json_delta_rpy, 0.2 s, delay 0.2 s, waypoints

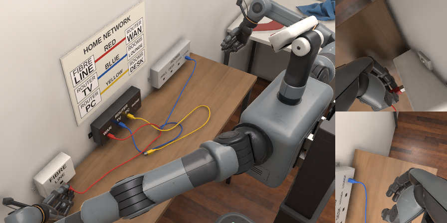R 488 -384 171, 35 82 -46, 0 -49 -87, 25, tips 17 26 123, 25 68 125, 6 67 124, -13 40 67. L 512 504 59, 26 -96 -4, 8 -2 100, 6, tips 17 -35 123, 24 -58 124, 6 -58 124, -14 -43 56. Base. Camera -155 787 1077, 45 -54 -71, -77 -64 0

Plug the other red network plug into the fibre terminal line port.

{"right": {"position": {"x": 0.0, "y": -0.3, "z": -0.1}, "grip": 0.27, "thumb": {"thumb_x": -0.2, "thumb_y": -0.5, "thumb_z": -0.1}, "index": {"index_x": -0.2, "index_y": 0.1, "index_z": -0.5}, "middle": {"middle_x": 0.0, "middle_y": -0.1, "middle_z": 0.0}, "ring": {"ring_x": -0.3, "ring_y": -0.3, "ring_z": -0.8}}, "left": {"position": {"x": 9.8, "y": 1.4, "z": 0.0}, "rotation": {"roll": 0.1, "pitch": 0.1, "yaw": 0.6}, "grip": 0.00, "thumb": {"thumb_x": 2.9, "thumb_y": -15.4, "thumb_z": -5.1}, "index": {"index_x": -1.0, "index_y": 10.0, "index_z": -3.9}, "middle": {"middle_x": 0.0, "middle_y": 6.1, "middle_z": -3.2}, "ring": {"ring_x": 0.2, "ring_y": 0.4, "ring_z": 0.4}}, "base": {"forward": 0.7, "left": 0.0, "turn_left": 0.0}}
